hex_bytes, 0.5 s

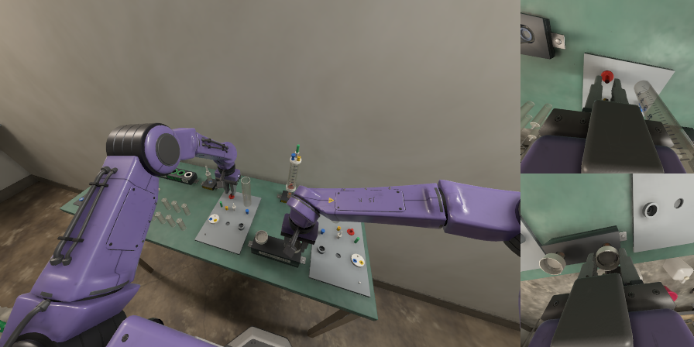R 111 544 254, 0 100 0, 95 0 -30, 42. L -134 591 522, 0 100 0, 96 0 -29, 21. Base. Camera 644, 0 68 73, 100 0 0

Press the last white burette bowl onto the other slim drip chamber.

8067FA9318007FF7E2ADE8007FE8AC800800800C7A800800800
